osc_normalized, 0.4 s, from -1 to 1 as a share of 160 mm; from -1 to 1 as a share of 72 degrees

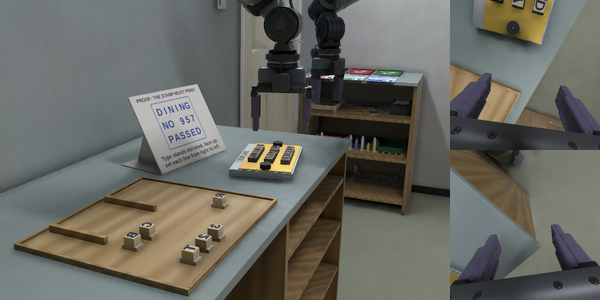R 249 -309 113, 0 0 -100, -59 -81 0, 74. L 221 218 143, 0 0 -100, -97 -25 0, 94. Base. Camera -101 1183 382, 41 -87 -28, -91 -42 -1

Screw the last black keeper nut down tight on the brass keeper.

[0.000, 0.000, 0.000, 0.000, 0.000, 0.000, -0.57, -0.001, 0.008, 0.002, 0.000, 0.000, 0.000, -1.00, 0.000, 0.000, 0.000]
